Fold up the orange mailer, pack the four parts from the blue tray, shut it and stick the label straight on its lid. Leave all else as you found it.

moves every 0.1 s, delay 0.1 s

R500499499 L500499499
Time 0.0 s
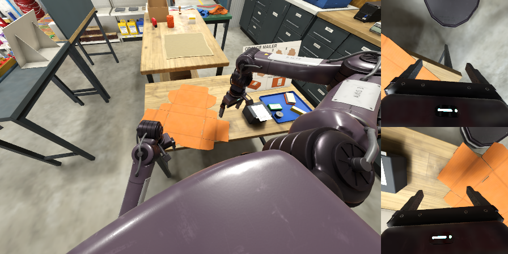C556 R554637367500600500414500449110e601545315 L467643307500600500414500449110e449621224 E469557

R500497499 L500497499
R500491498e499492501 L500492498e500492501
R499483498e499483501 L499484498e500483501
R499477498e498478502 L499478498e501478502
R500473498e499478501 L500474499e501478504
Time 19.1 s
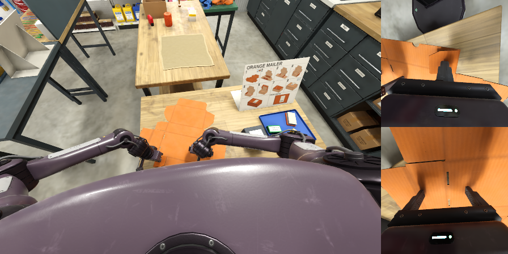C563 R515688305505598521402500521104e588603285 L452682292520598496405520522002e383583257 E491563

L474467506503500514540
L485467504503500514528e500490514
L499475502502500510500e505495518
L507486499501500506500e508498518
L506495498
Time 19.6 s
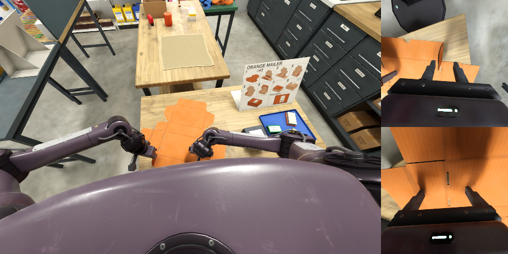C563 R515688305505598521402500521104e588603285 L447668294500600500403500522044e382578263 E491563

hold
hold
L500500500
hold
hold
L501506500500500500470
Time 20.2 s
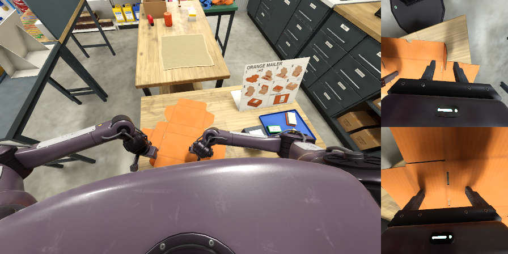C563 R515688305505598521402500521104e588603285 L447667294500600500403500522044e383578264 E491563

R498511499 L502514499
R498509499 L501520498
R499505499e499504495 L500523499
R499498499e500507488 L500519500
R499491499e500508486 L500513499
